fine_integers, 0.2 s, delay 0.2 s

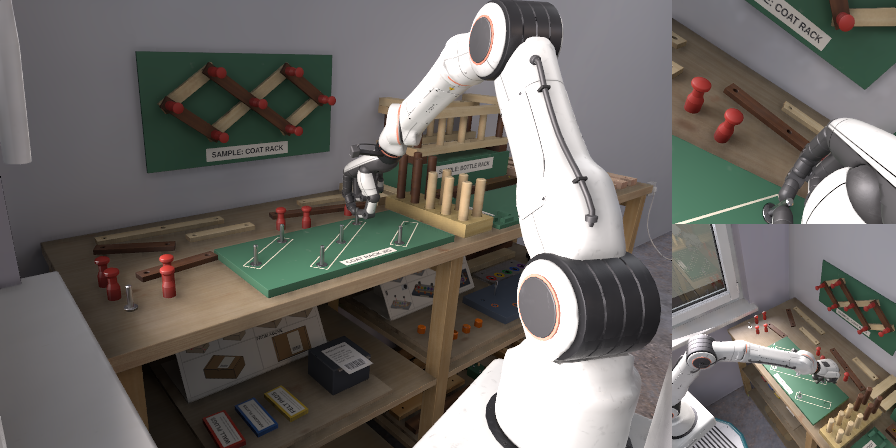R 674 -400 34, 3 -2 -100, 92 -39 3, 0, tips 24 52 154, 26 79 157, 9 63 92, -14 61 82, -31 58 74. Base. Camera -38 579 444, 59 -74 -34, -77 -63 3
67448,-39961,3449,25964,17145,253,0,2405,5182,15437,2599,7867,15690,898,6301,9161,-1412,6053,8172,-3064,5841,7381,0,0,0

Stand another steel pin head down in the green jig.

67425,-40022,3220,25951,17135,258,0,2412,5081,15428,2599,8065,15687,893,6253,9238,-1446,6014,8198,-2988,5796,7422,0,-1,0
